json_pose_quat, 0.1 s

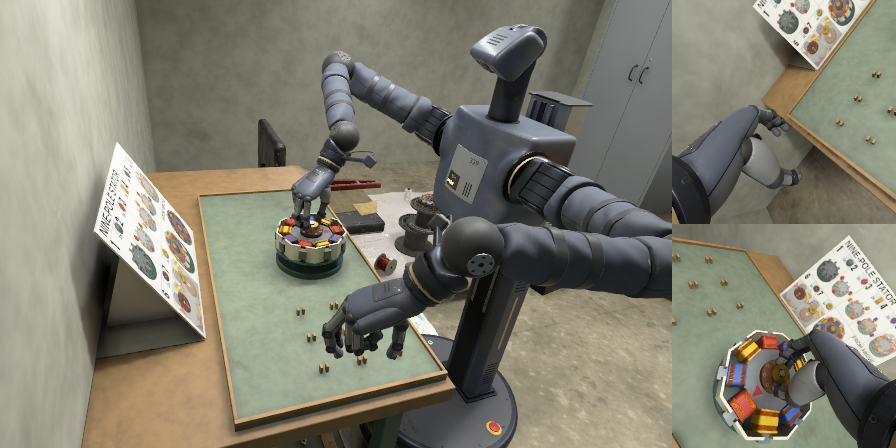R 494 -48 122, 0 1 -100, 90 43 0, 24, tips 14 26 124, 24 64 125, 6 66 125, -10 40 61, -21 39 55. L 561 410 175, 0 0 -100, -92 39 0, 62, tips 15 -8 124, 24 -85 125, 6 -85 125, -10 -40 66, -21 -39 60. Base. Camera 795 808 628, -34 -81 -48, -93 34 9
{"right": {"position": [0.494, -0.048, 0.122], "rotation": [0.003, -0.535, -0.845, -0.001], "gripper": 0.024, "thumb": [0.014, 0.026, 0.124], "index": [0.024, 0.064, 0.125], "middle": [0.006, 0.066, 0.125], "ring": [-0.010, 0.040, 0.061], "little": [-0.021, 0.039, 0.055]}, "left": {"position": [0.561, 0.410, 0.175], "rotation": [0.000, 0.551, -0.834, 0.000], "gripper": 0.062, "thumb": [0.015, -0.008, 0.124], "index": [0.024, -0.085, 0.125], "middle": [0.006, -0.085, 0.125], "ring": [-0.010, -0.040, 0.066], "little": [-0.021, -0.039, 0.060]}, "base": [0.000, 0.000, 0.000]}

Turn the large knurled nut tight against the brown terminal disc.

{"right": {"position": [0.494, -0.048, 0.121], "rotation": [0.004, -0.707, -0.707, 0.000], "gripper": 0.009, "thumb": [0.017, 0.044, 0.119], "index": [0.022, 0.053, 0.122], "middle": [0.006, 0.056, 0.122], "ring": [-0.010, 0.040, 0.059], "little": [-0.021, 0.039, 0.054]}, "left": {"little": [-0.021, -0.039, 0.059]}, "base": [0.000, 0.000, -0.001]}
